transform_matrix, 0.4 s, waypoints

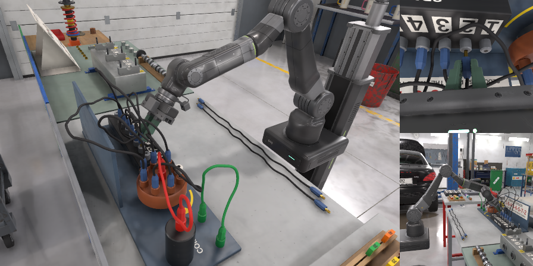R 782 -66 109, 64 11 -76, -18 98 -1, 14. Base. Camera 1021 575 590, -47 -68 -57, -84 53 6
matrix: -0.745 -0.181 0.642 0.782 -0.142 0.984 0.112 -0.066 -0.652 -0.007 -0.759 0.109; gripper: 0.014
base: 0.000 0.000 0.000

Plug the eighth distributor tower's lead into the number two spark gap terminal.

matrix: -0.747 -0.181 0.640 0.783 -0.144 0.983 0.109 -0.066 -0.649 -0.010 -0.761 0.092; gripper: 0.000
